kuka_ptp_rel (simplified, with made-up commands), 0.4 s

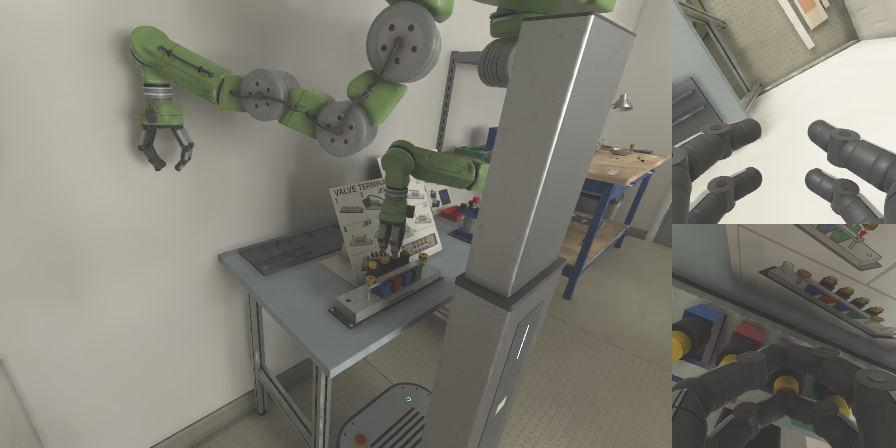R joints -63 -49 64 88 135 129 -98, 193 31 126, -1 0 -100, 42 -91 -1, 0, tips 19 -6 146, 18 7 146, -18 7 143, -18 -5 143. L joints 30 34 61 16 123 144 -28, 560 477 343, 0 0 -100, 51 86 0, 30, tips 19 23 147, 18 -23 147, -18 -23 146, -18 23 147. Torso joints 823. Base. Camera -329 688 551, 69 -60 -40, -64 -77 4

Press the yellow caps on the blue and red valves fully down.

R: PTP_REL {A1 -0.30, A2 -2.92, A3 5.07, A4 1.33, A5 -3.67, A6 5.65, A7 -3.32}
R: GRIP(26.4)
R: SET_thumb({thumb_x 0.0, thumb_y -20.8, thumb_z 1.0})
R: SET_index({index_x 0.0, index_y 22.1, index_z 2.9})
R: SET_middle({middle_x 0.0, middle_y 22.7, middle_z 2.9})
R: SET_ring({ring_x 0.0, ring_y -23.1, ring_z 2.8})
L: PTP_REL {A1 0.01, A2 -0.77, A3 1.03, A4 0.02, A5 -0.26, A6 0.34, A7 -0.27}
L: GRIP(29.2)
